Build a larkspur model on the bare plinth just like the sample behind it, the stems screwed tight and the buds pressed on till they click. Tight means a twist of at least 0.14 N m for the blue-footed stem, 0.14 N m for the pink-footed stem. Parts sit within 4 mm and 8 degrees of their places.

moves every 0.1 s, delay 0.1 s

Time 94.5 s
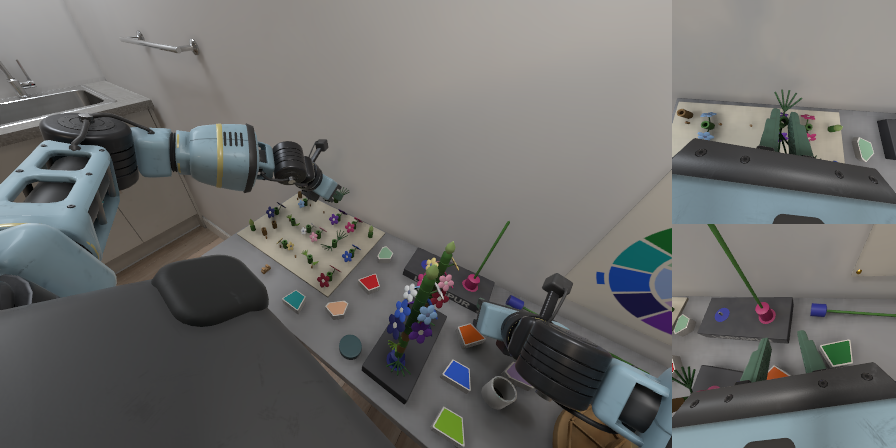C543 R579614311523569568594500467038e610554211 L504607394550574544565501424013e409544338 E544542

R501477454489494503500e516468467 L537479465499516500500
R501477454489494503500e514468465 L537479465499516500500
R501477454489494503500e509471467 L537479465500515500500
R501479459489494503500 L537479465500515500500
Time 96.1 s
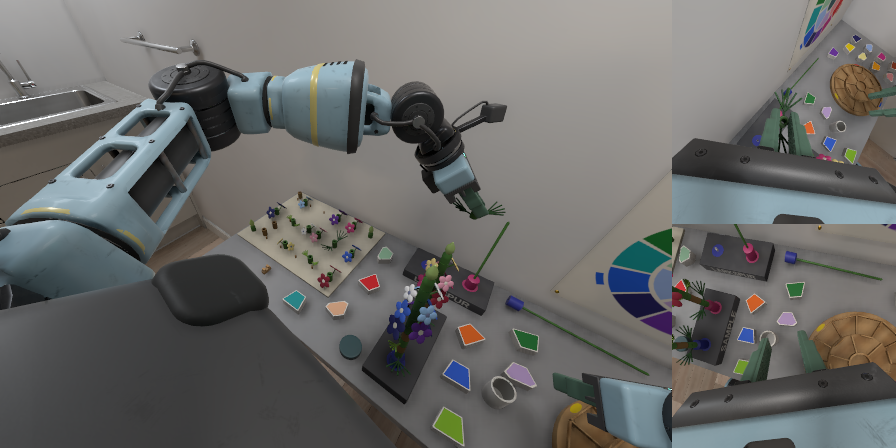C542 R580597276508587548598500482038e617535187 L566571334565574485479499402013e454529344 E544542

L512492488500505500500e513499498
L506496494e507501499
L502499498500501500500e501501500
Le499500500
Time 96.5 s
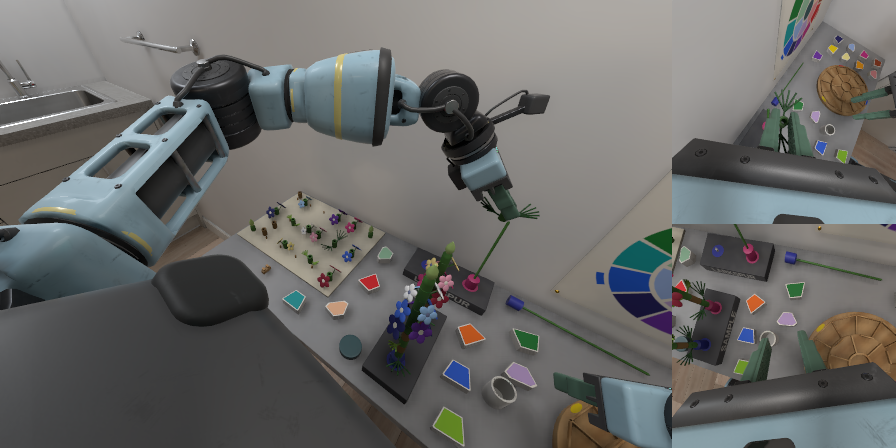C543 R579597276508587548598500482038e617535187 L571569329564574481472499404013e458529344 E544542

hold
hold
L500500500
hold
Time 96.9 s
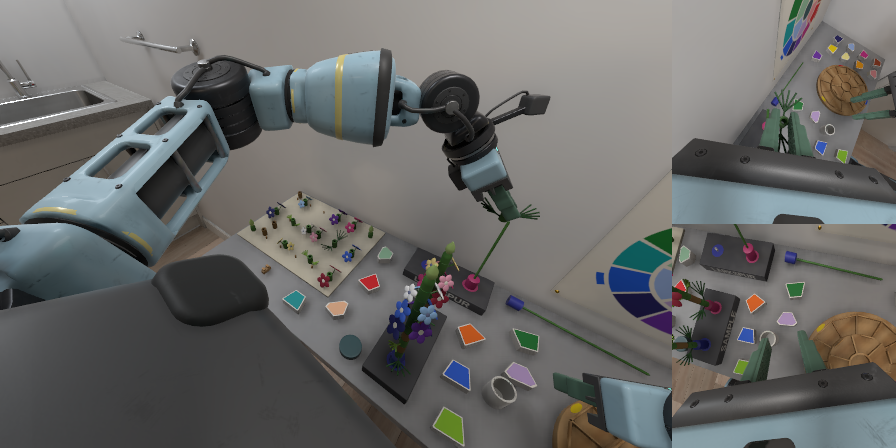C543 R580597276508587548598500482038e617535187 L571569330564574481472499404013e458529344 E544542

R501500500
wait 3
L508502505
L516504509
L518507510
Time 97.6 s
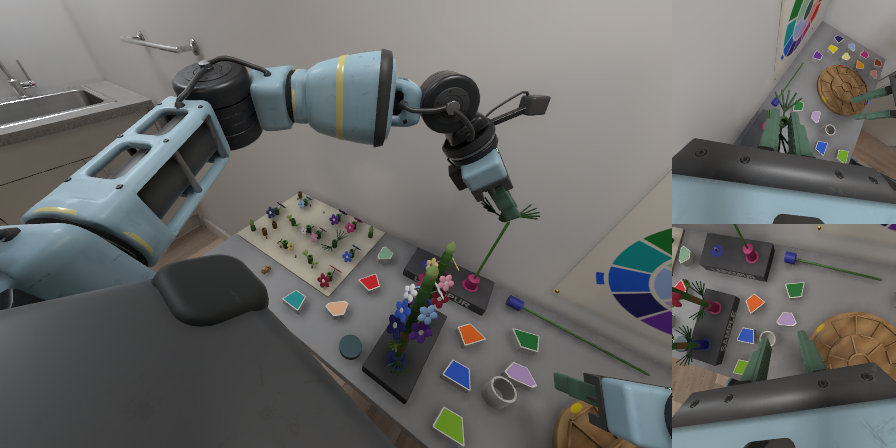C542 R580597276508587548598500482038e618535187 L573569331564574481472499404013e462530343 E544542

L515508508
L509510505
L503512502
L500516500
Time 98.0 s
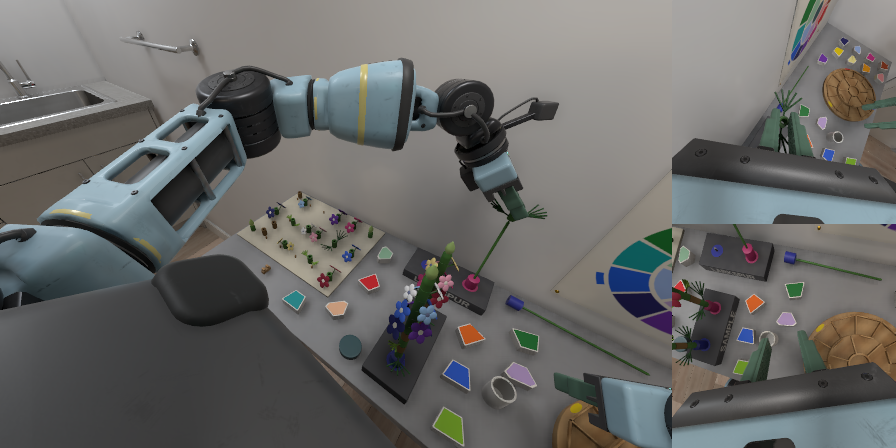C543 R580597276508587548598500482038e617535187 L578573334564574481472499404013e466533343 E544542

L500520500
R500500500 L501531500
L500537500
L500542500e502516501
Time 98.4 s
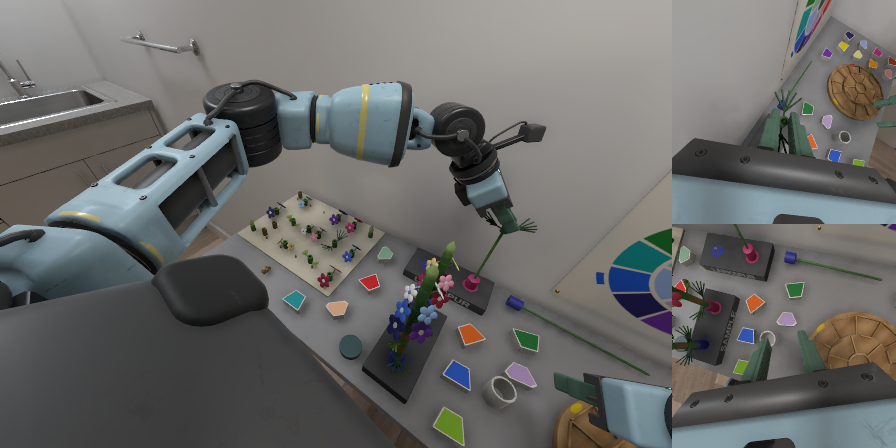C543 R580597276508587548598500482038e618535187 L578584334564574481472499404013e466539344 E544542

L500542500
L500542500
L500541501
L501539500
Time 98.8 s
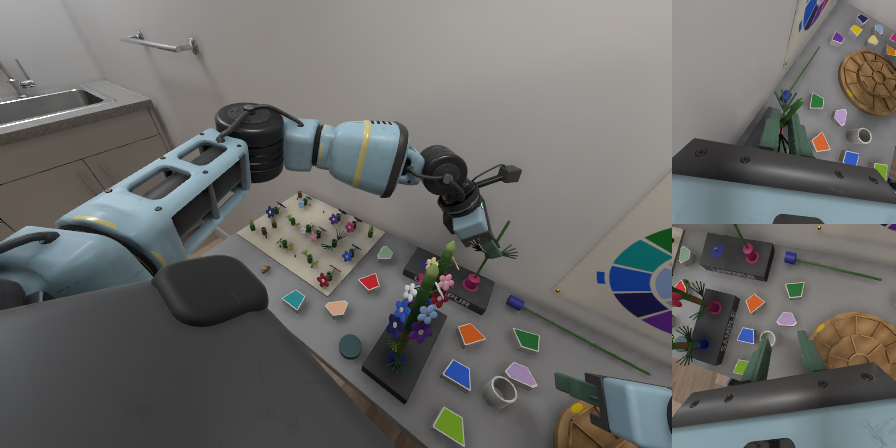C543 R580596276508587548598500482038e617535186 L578602333564574480472499404013e467547343 E544542

L501532500
L500523501
L501515500
L500507500
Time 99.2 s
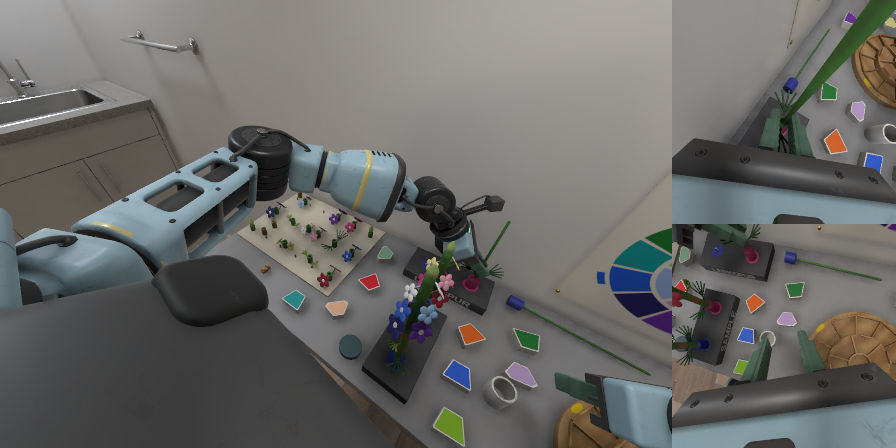C543 R580596276508587548598500482038e617535186 L578614333564574480472499404013e468553343 E544542

hold
hold
hold
L501499500500500500510
L501499500500500500509
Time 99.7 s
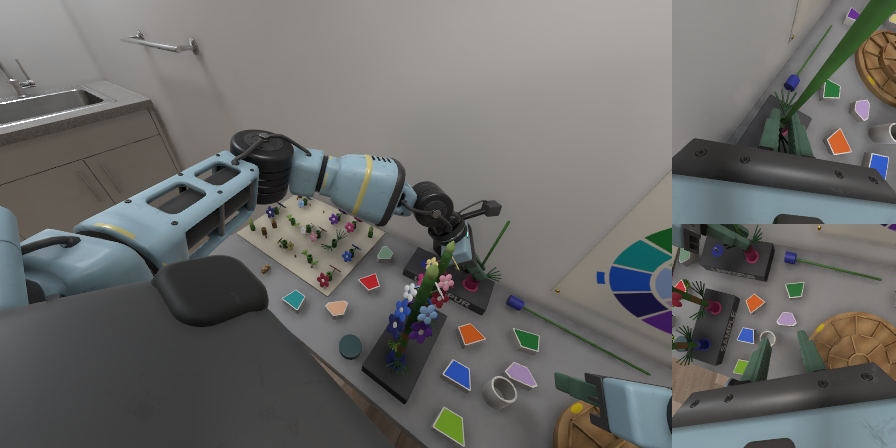C543 R580596276508587548598500482038e617535186 L578615333564574481472499404013e468553343 E544542

hold
hold
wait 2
L494494502
L487487504500500500503
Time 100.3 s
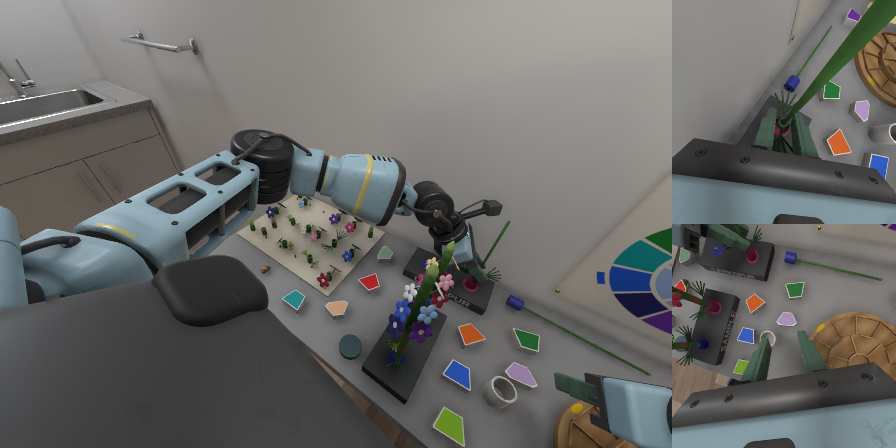C543 R580596276508587548598500482038e617535186 L578615333564574481472499404022e468553343 E544542

L480482508500499500500
L474482513500498501500e474485506
L467489524499494501500e468487506
L462498533499490501500
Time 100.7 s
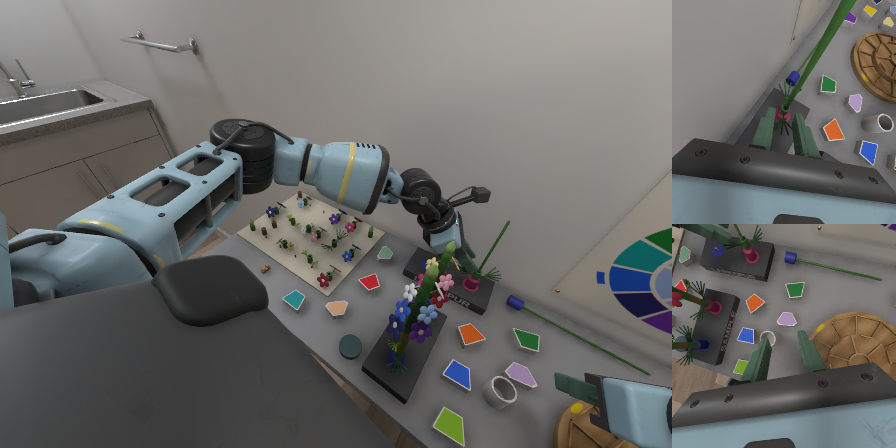C543 R580596276508587548598500482038e617535187 L568608338565574483474499403025e456547346 E544542

L459505536499489502500
L459503537500489502500
L459504538500489502500
L459504538499489502500
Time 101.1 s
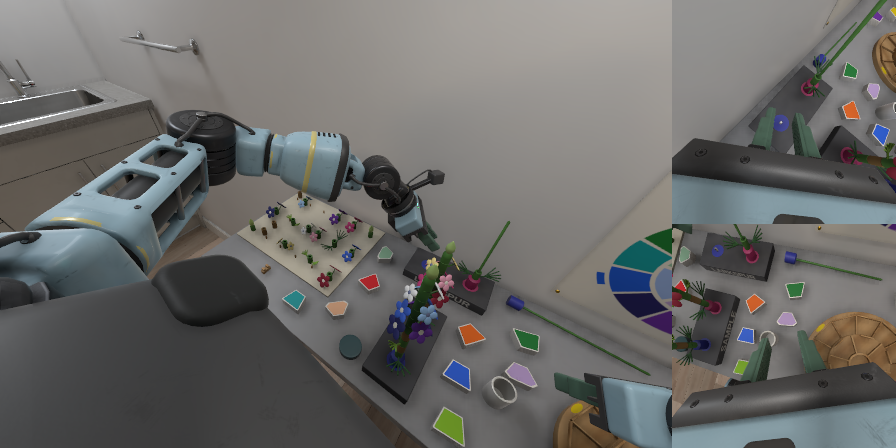C543 R580596276508587548598500482038e617535186 L551609354565576493491498400025e439546346 E544542

L459505537499488502500
L459505538500488502500e472497496
L459504537500489503500e474496495
L459503537500489502500e477499495
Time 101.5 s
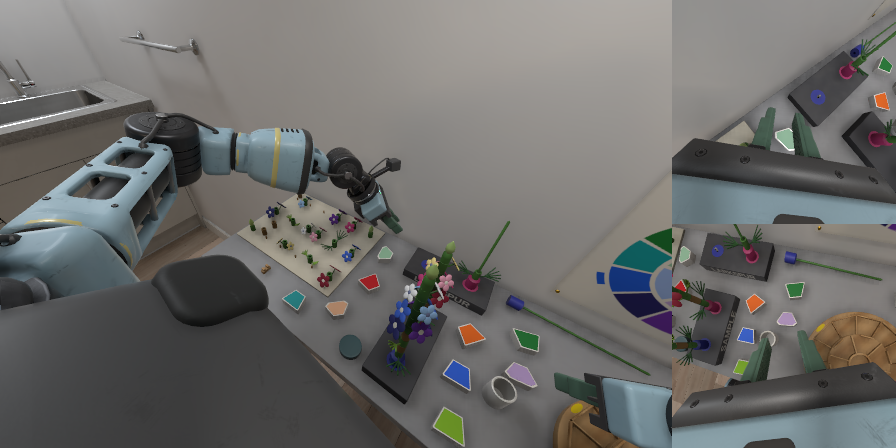C543 R580596276508587548598500482038e617535186 L533611370563578503508498400025e426546344 E544542

L458504538499488502500
L458505538499488502500
L459504538500489502500
L459504537500489502500
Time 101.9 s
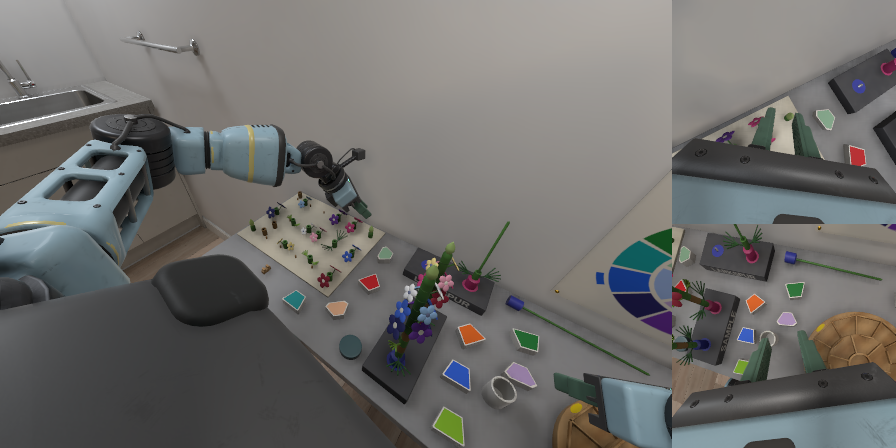C543 R580597276508587548598500482038e618535187 L515613387559580513526497403025e417547342 E544542

L458504538500488502500
L458504538500488502500
L458504537500489502500
L458504537500488502500e496497499
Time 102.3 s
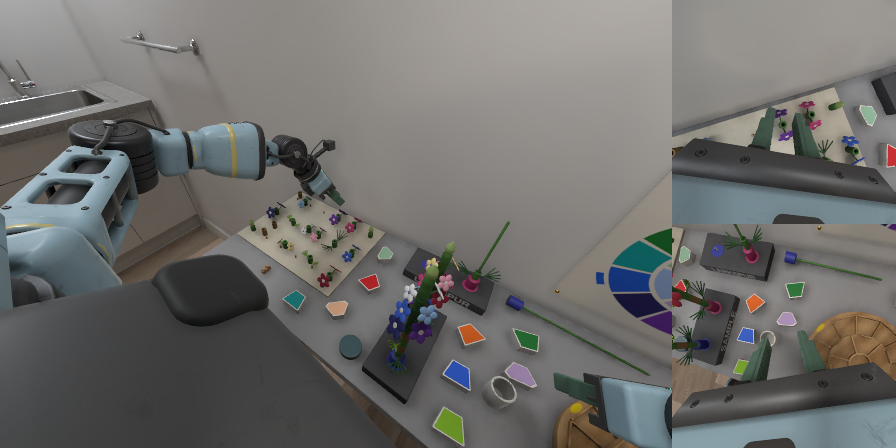C543 R580597276508587548598500482038e617535187 L496614403554581523542498409025e412548340 E544542

L459504537500488502500e499498500
L459503537500489502500
L462504533499490502500
L468502529500491502500
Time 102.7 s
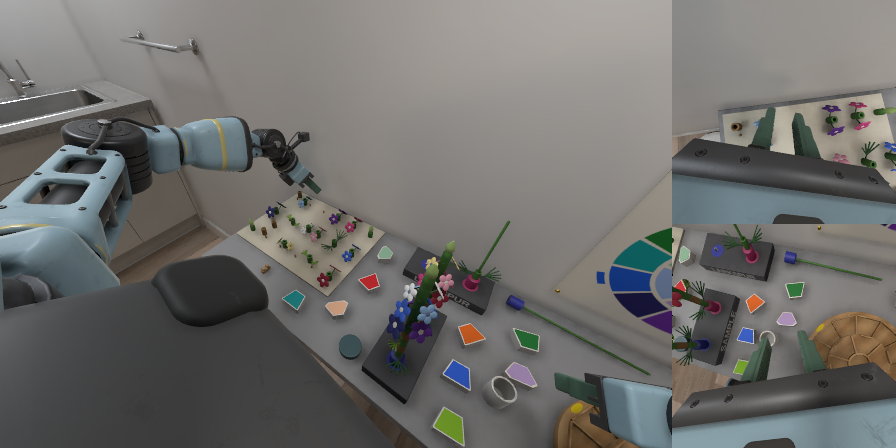C543 R580596276508587548598500482038e617535186 L478615419547583531557499418025e412548340 E544542

L477502521500493501500
L484501514500495501500
L492501506
hold
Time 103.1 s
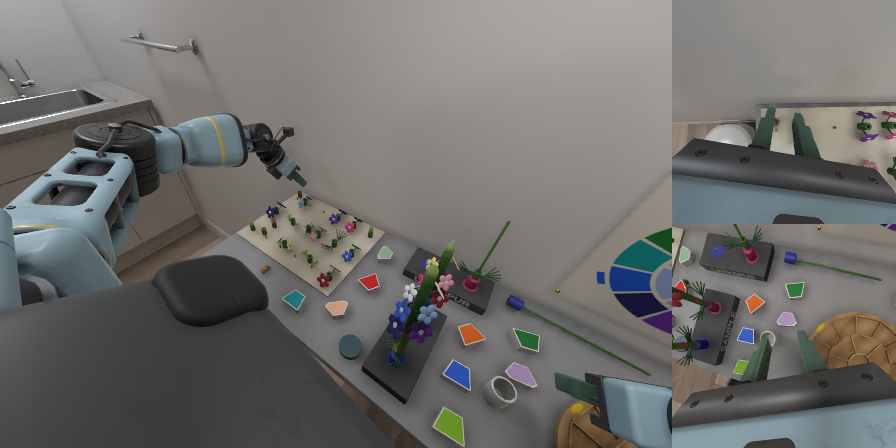C543 R580596276508587548598500482038e617535186 L469616426543584534564499423025e414549340 E544542

hold
L499509501
L498518502501500500500
L499521501
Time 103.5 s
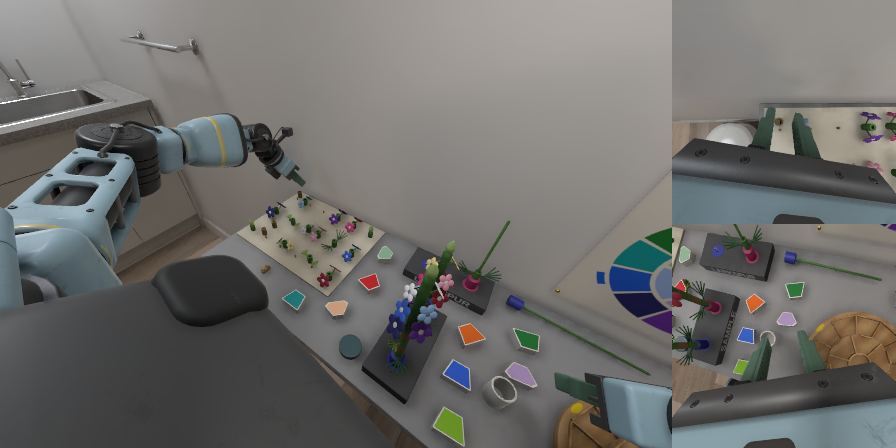C542 R580596276508587548598500482038e617535187 L468619427542584535564500423025e415550341 E544542

L500518501
L500516500
L499514500
L500508500
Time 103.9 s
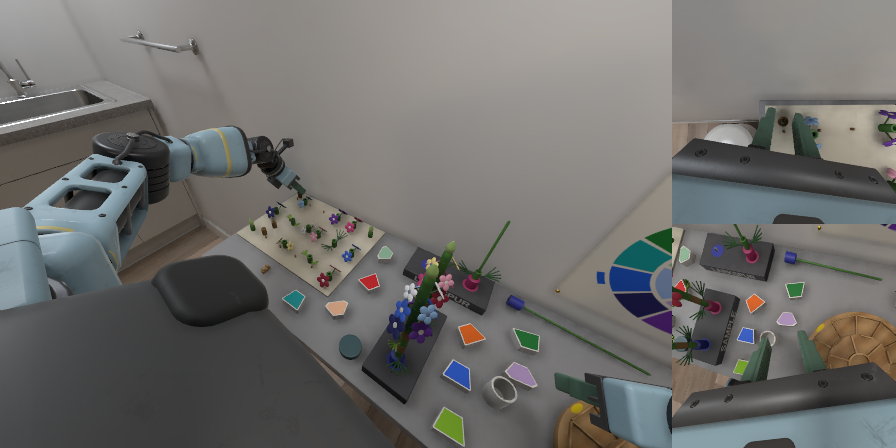C543 R580596276508587548598500482038e617535186 L468627427542584535564500423025e417554341 E544542

hold
hold
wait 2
L500500500500500500475
hold
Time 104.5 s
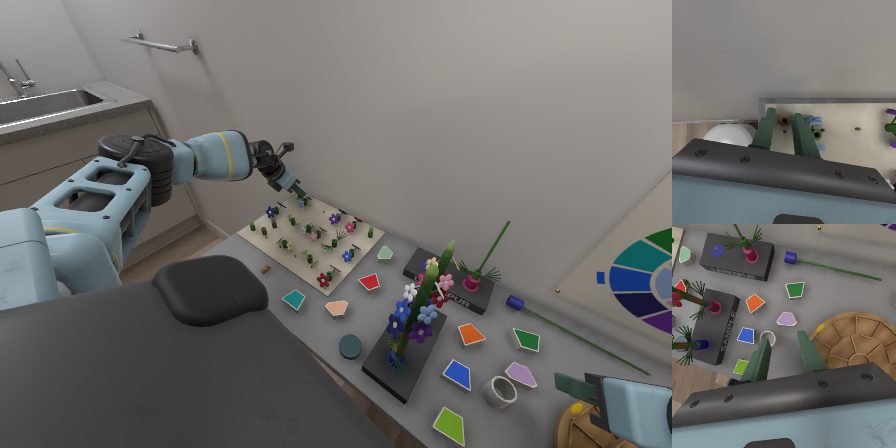C543 R580596276508587548598500482038e617535186 L468628427542584535564500423025e417554341 E544542

hold
hold
hold
hold
L500488500
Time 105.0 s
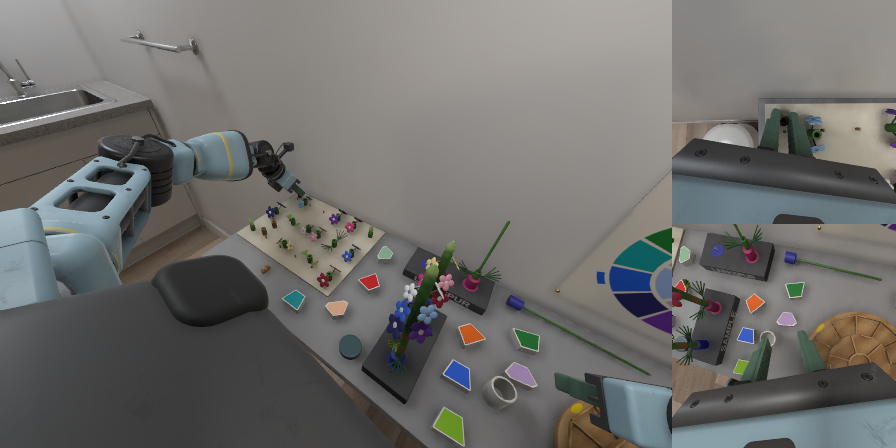C543 R580596276508587548598500482038e617535186 L468628427542584535564500423013e417554341 E544542

L501476499
L506469495500501500500
L514468488500503500500
L526471478500506500500e491484498
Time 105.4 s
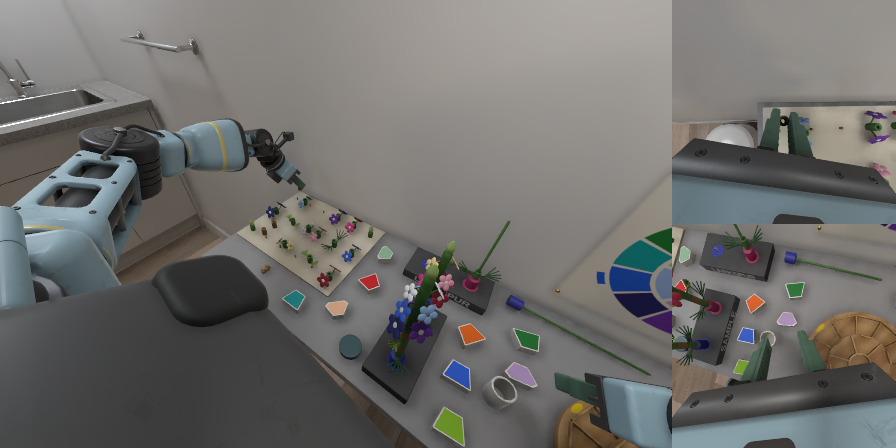C543 R580596276508587548598500482038e617535186 L470617426542583535563501422012e414550340 E544542

L536477469499508500500
L541481465499509500500
L541482464500510500500
L541481464500510500500
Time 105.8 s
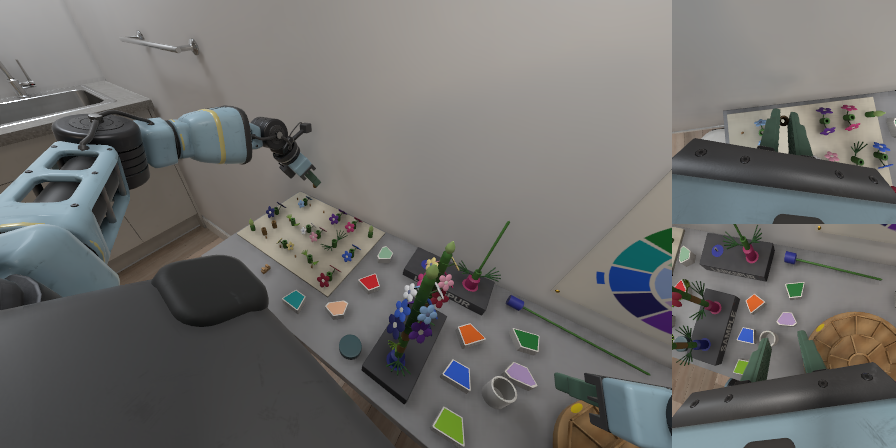C543 R580596276508587548598500482038e617535186 L488607411547584529552501414012e411544339 E544542

L541481464499509500500
L542481464499509500500
L542481464500509500500e511491504
L542482464500509500500e515489505
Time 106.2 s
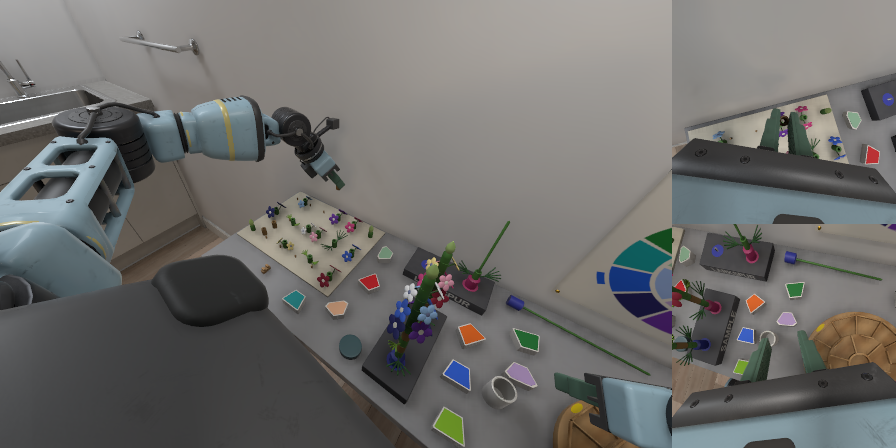C543 R580596276508587548598500482038e617535186 L504599397550584523541500409013e413543340 E544542

L541482464500509500500e518490506
L541482464499510500500e520491506
L541481464500510500500
L541480464500509499500
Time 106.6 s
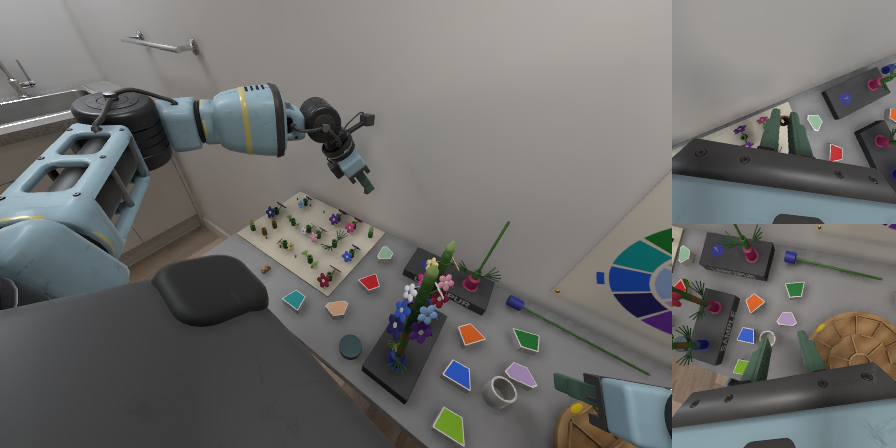C543 R580596276508587548598500482038e617535186 L524590380552584515526500404013e423537343 E544542

L541481464500509499500
L540482464500509500500
L541482464500509500500e532488504
L541482464499509500500e535486501
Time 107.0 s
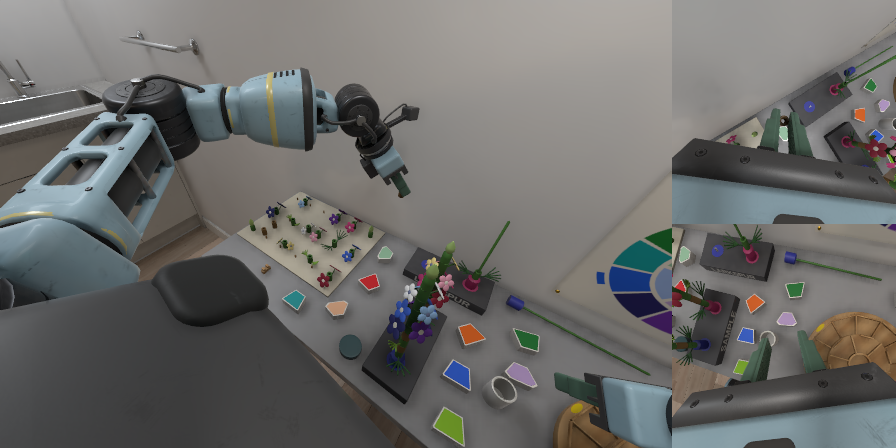C543 R580596276508587548598500482038e617535186 L539583366554584508515500401013e432535345 E544542

L541481464499509500500e536488500
L540482464500509500500e538488498
L540480465500509499500
L537482467500509500500
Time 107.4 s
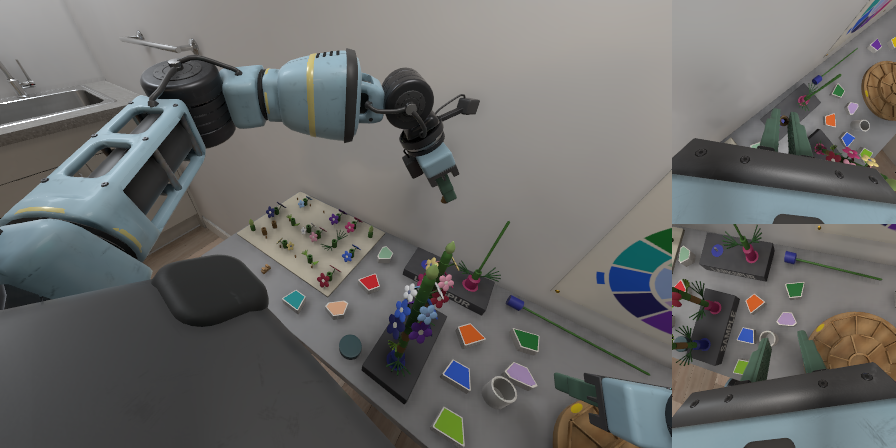C543 R580596276508587548598500482038e617535187 L559574348555583499500499400013e452528344 E544542

L531486472500507500500
L524489479500505499500
L515493487500503499500
L507497494500502500500
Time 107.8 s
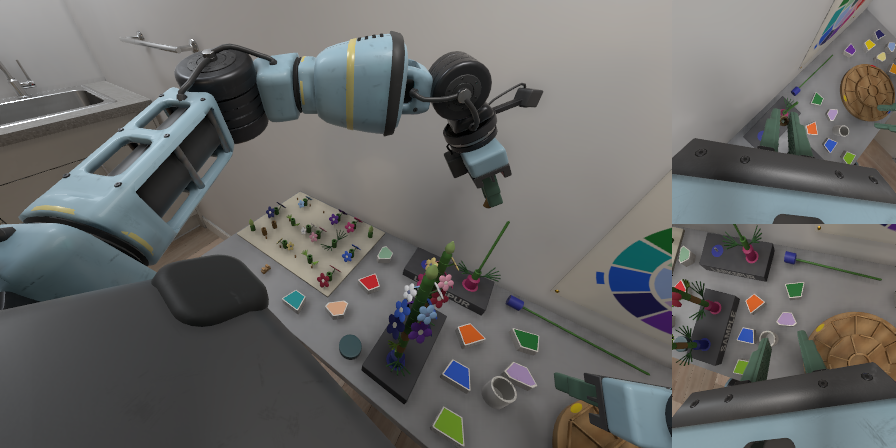C542 R580596276508587548598500482038e617535187 L570569339555583495491500400013e462526342 E544542

L502499498
hold
hold
hold
L509502495
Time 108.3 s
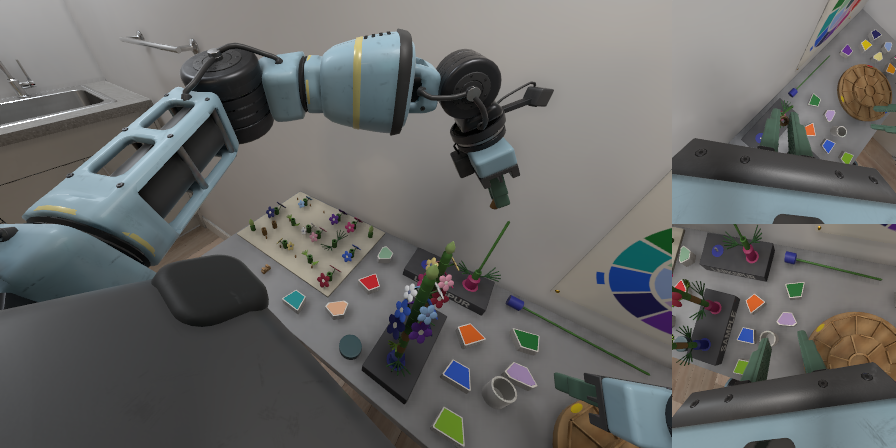C543 R580596276508587548598500482038e617535187 L571569339555584494491500400013e463526342 E544542

L517505490
L518508489
L514509493
L507511496
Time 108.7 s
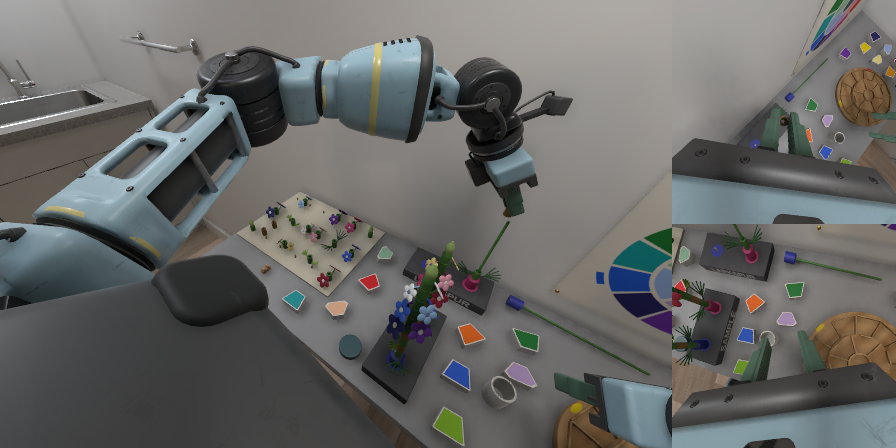C542 R580596276508587548598500482038e617535187 L577571335554584494491500400013e468526341 E544542

L502514498
L500519500
L500525500e500506502
L500534500e500512502
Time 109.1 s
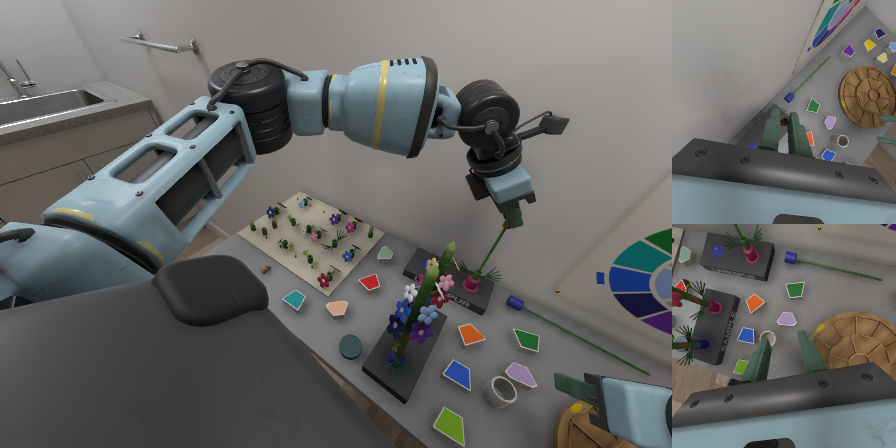C542 R580596276508587548598500482038e617535186 L578580334555584494491500400012e471529341 E544542

L500540500e503516502
L500544500e503521502
L501543500e503520501
L501541500
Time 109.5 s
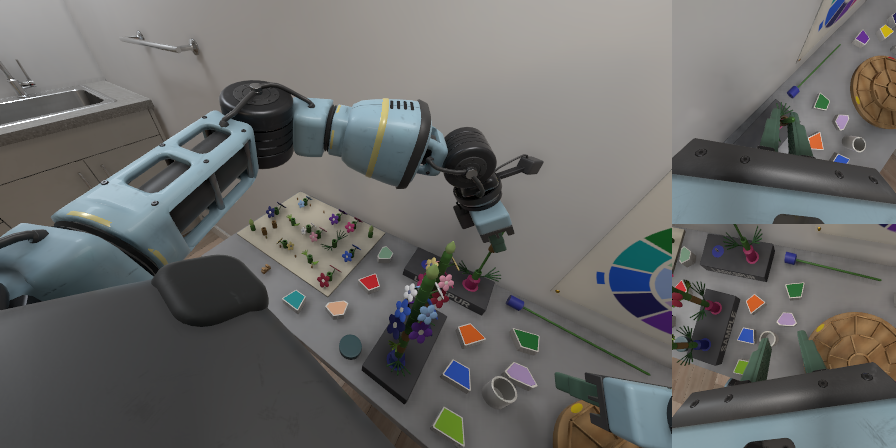C542 R580596276508587548598500482038e617535186 L578598334555584494490499400012e472538342 E544542

L500534500
L500525500
L500516500
L500507500
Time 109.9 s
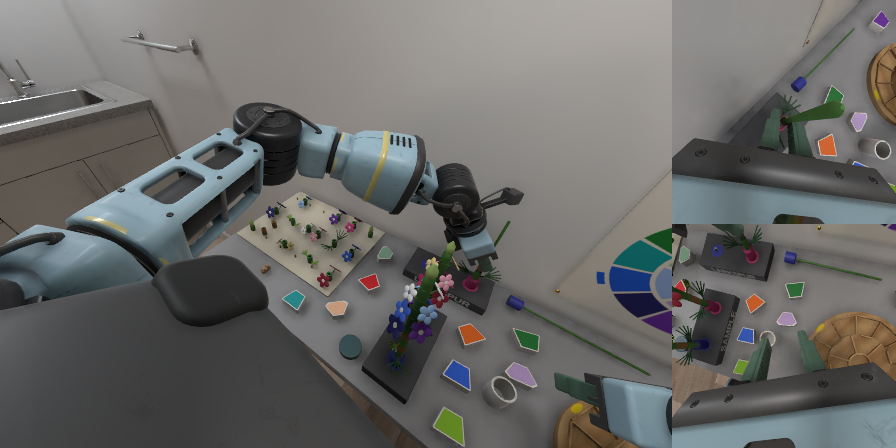C543 R580596276508587548598500482038e617535186 L578609334555583494490499400012e473543342 E544542

hold
hold
L500500500500500500510
hold
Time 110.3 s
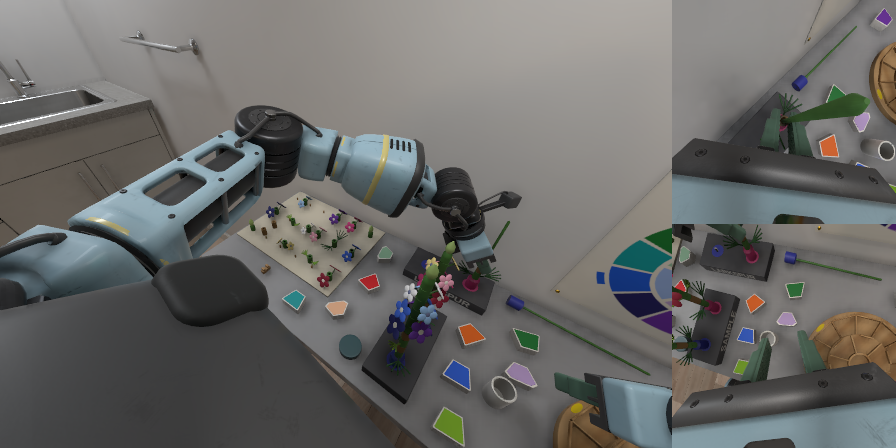C543 R580596276508587548598500482038e617535186 L578610334555583494491499400021e473544342 E544542

hold
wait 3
L496493501
L490486501500500500503
L483480502
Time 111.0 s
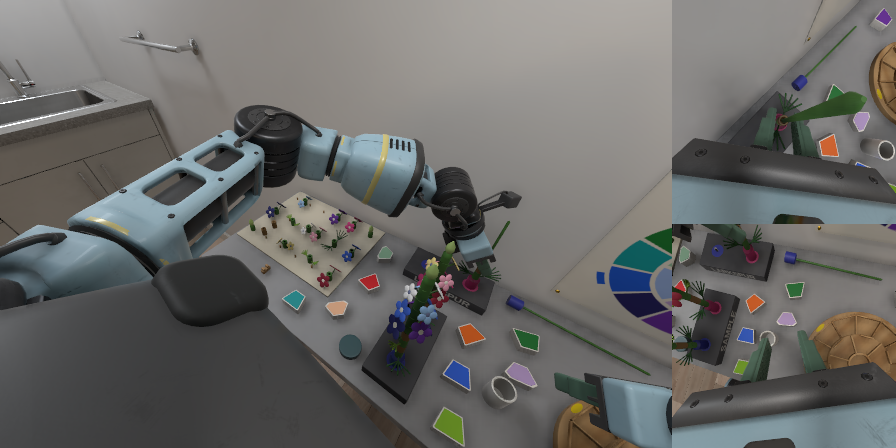C543 R580596276508587548598500482038e617535186 L576608334555583494491500400023e470542342 E544542

L476480503
L465489507500500499500
L455501510500501498500e454498508
L451507512499501498500
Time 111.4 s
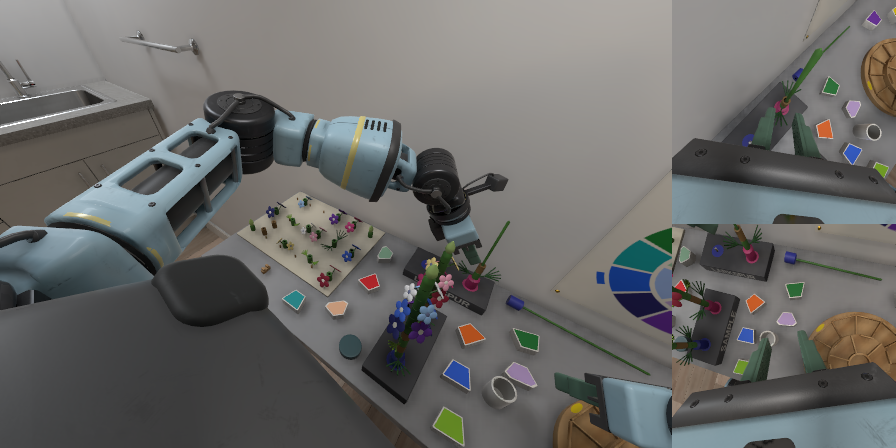C542 R580596276508587548598501482038e617535187 L564602336556583495491500400025e455539346 E544542

L451508512499501498500
L450510511499501498500
L450508511500502497500
L450508511499502497500
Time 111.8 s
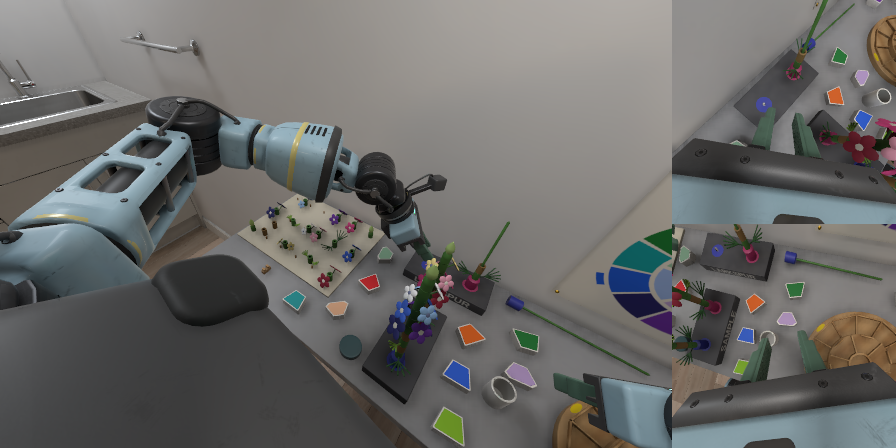C543 R580597276508587548598501482038e617535187 L542606341559581493489500401025e432543345 E544542

L451508512499501498500
L451509512500501498500
L451508511500501498500
L450508511499501498500
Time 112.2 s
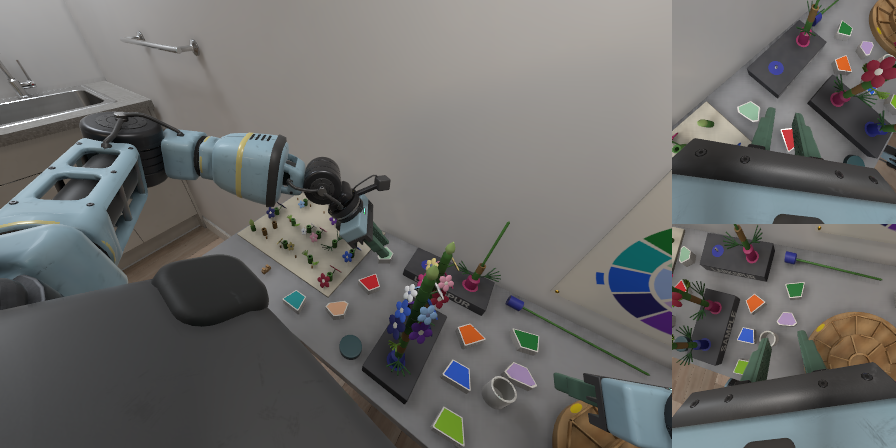C543 R580597276508587548598500482038e617535187 L521609346562578492487500401025e410546339 E544542

L450508512499502498500
L450509512500502498500
L451508512500501498500
L456507511500501498500
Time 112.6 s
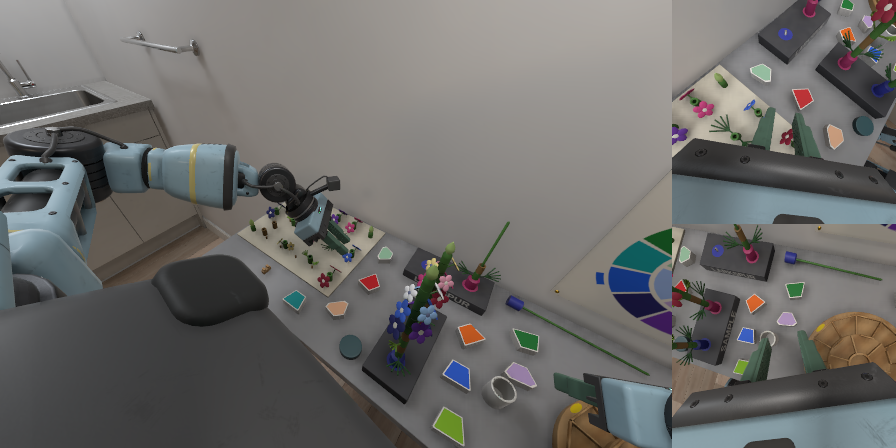C543 R580597276508587548598500482038e617535187 L501612351564576490485499401025e397547331 E544542

L463506509499501498500
L474505506
L483504504500501499500
L492502502
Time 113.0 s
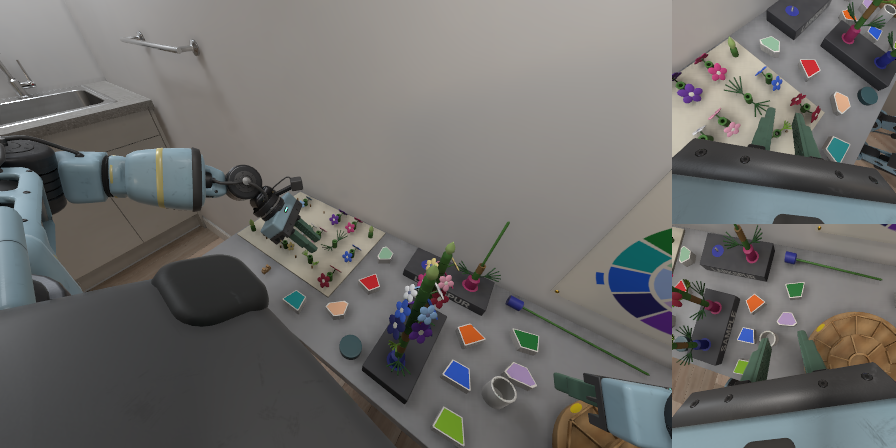C543 R580597276508587548598500482038e618535187 L485615354566574489484499401025e386547322 E544542

L497501501500500500500
L500500500
hold
L500501500
L500509500
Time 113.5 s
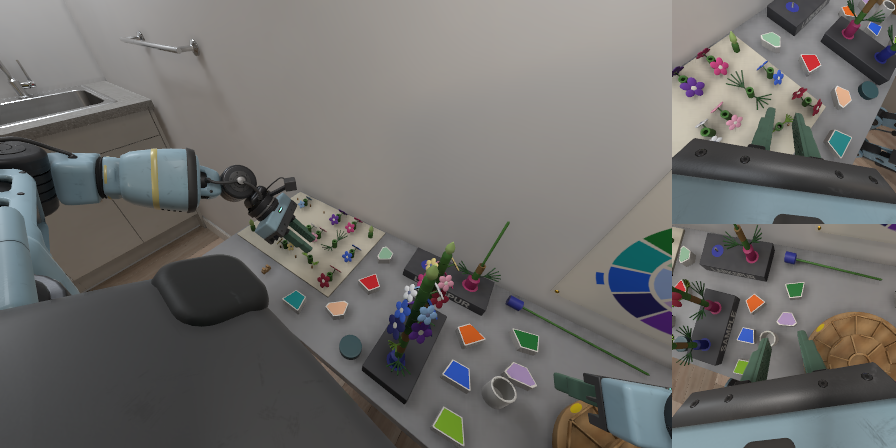C543 R580597276508587548598500482038e617535187 L483615355567574488484499401025e386547322 E544542

L500517500500499500500
L500519500
L499518501
L499516500
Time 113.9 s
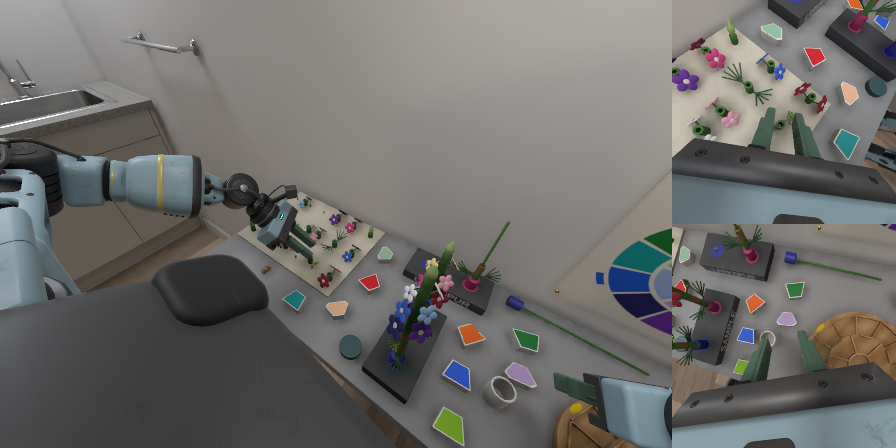C543 R580597276508587548598500482038e617535187 L483622355567574489485499401025e388547324 E544542

L500514500
L501508499
hold
L500500500
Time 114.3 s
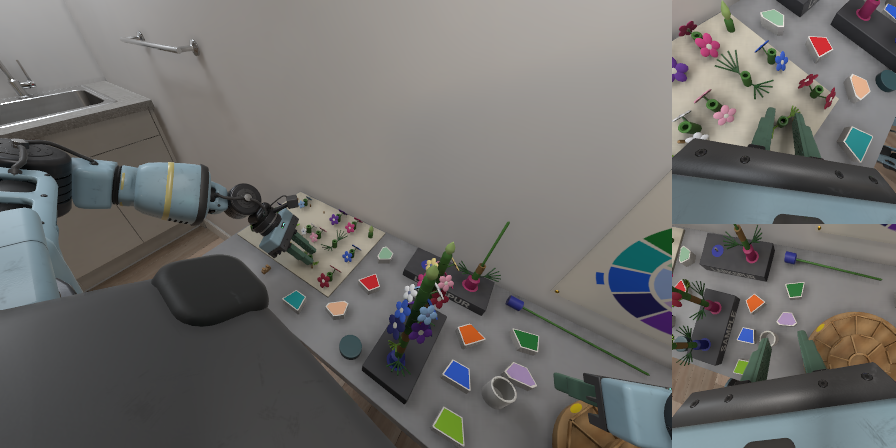C543 R580597276508587548598500482038e617535187 L483626354567574489485499401025e389548325 E544542

hold
L500500500500500500475
hold
hold
hold
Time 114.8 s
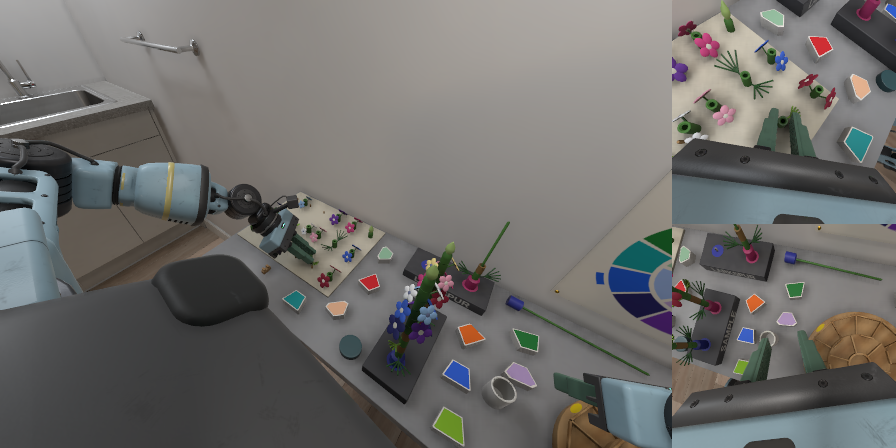C543 R580597276508587548598500482038e617535187 L483626355567574489485499401013e389548325 E544542

hold
hold
L500489500
L501477500
L506468499
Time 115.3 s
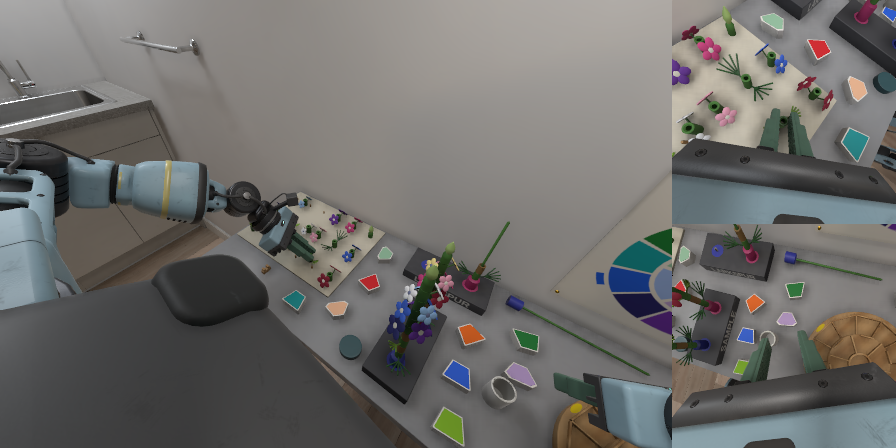C543 R580597276508587548598500482038e617535187 L483622355567574489485499401013e388547324 E544542

L514465497
L528467495500502500500
L540471493500503500500
L547474491500503500500
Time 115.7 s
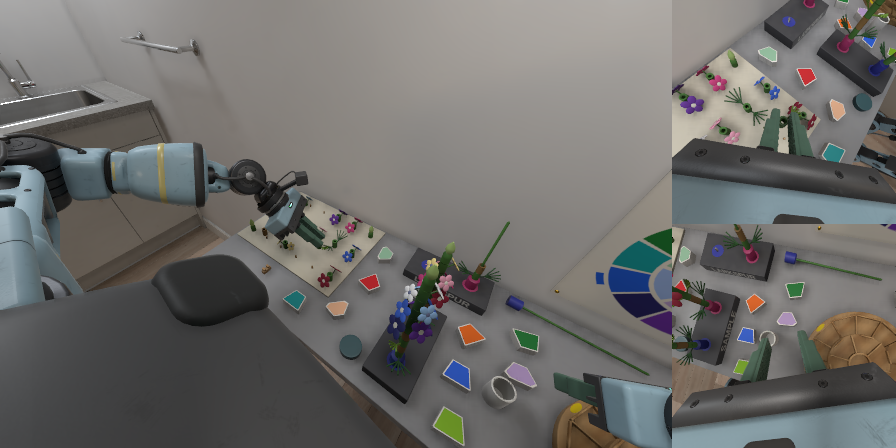C542 R580597276508587548598500482038e618535187 L494608353566574488482499402013e391547327 E544542

L548474490500503500500
L548474490500503500500
L548474490500503500500e536493522
L549475490500503499500e541491521
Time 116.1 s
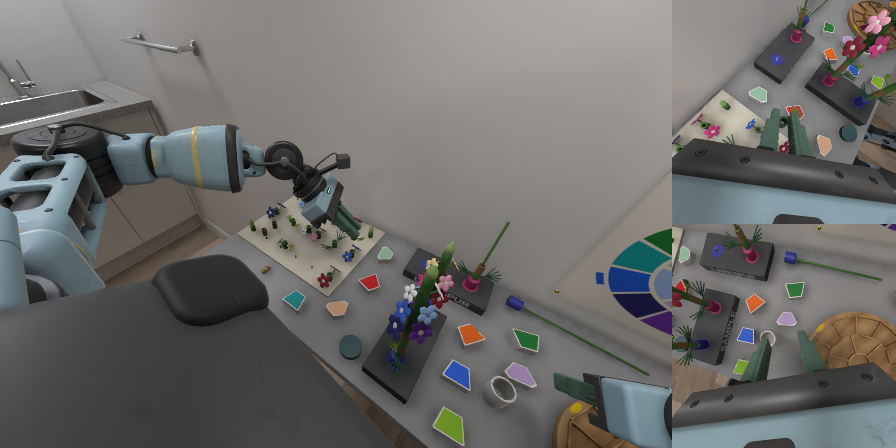C543 R580597276508587548598500482038e618535187 L515597349565574485478499402013e406546337 E544542

L548474491500502499500
L548475490500502500500
L548474491500503500500
L548474490500503500500
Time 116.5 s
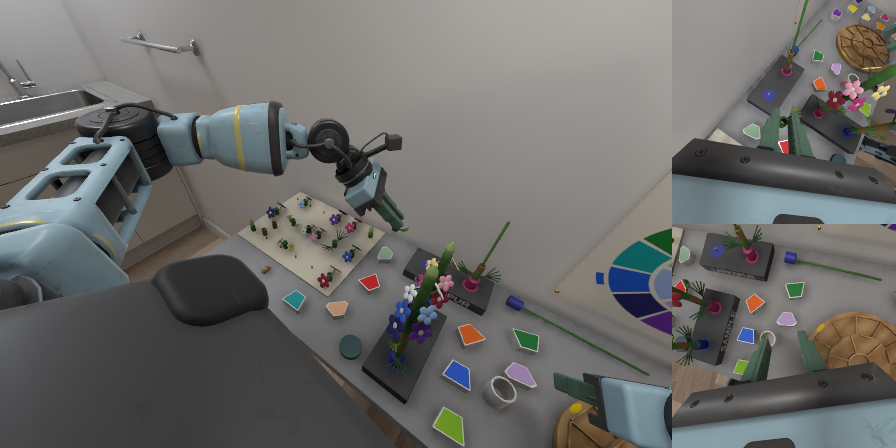C543 R580597276508587548598500482038e618535187 L536586345565574482474499403013e424542344 E544542

L548474490500503500500
L548474490501503500500
L547475491500503499500
L543477491500502499500e542485498
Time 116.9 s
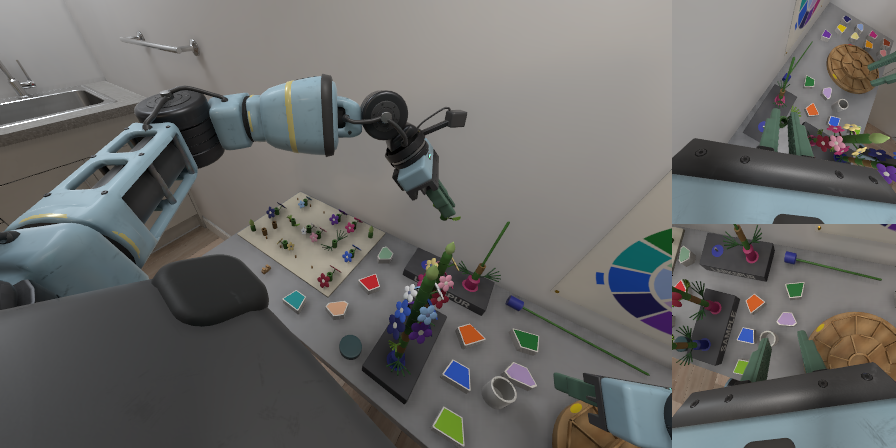C543 R580597276508587548598500482038e617535187 L557575341564574479469499405013e445538346 E544542

L537480492500502500500e538485496
L528484495e529492496
L517493497500501500500e518497497
L508494499e508499499
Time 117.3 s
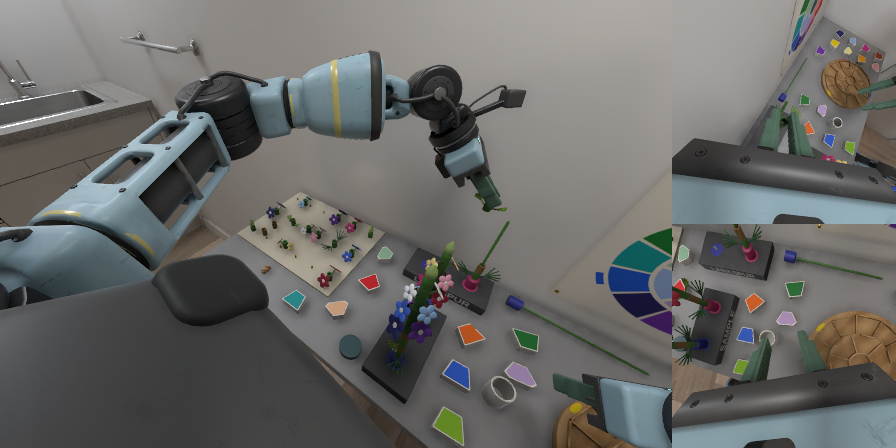C543 R580597276508587548598500482038e617535187 L570569338563574477467499406013e458534345 E544542

Le502500499
hold
L501495500
L501507499
